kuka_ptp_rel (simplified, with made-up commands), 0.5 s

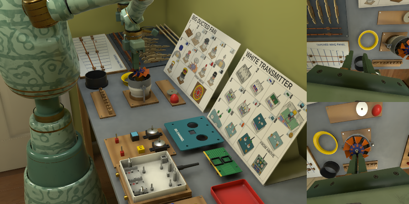R joints 106 14 -128 110 -106 63 -112, 367 -66 152, 0 -1 -100, 11 -99 1, 5. L joints 91 40 -102 115 111 -94 91, 392 151 195, 0 -1 -100, -24 -97 1, 28. Torso joints 446. Base. Camera 1 -1579 859, 24 84 -49, 95 -29 -3

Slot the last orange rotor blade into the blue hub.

R: PTP_REL {A1 -1.03, A2 -0.31, A3 -0.50, A4 -0.71, A5 -0.73, A6 -0.61, A7 0.36}
R: GRIP(5.9)
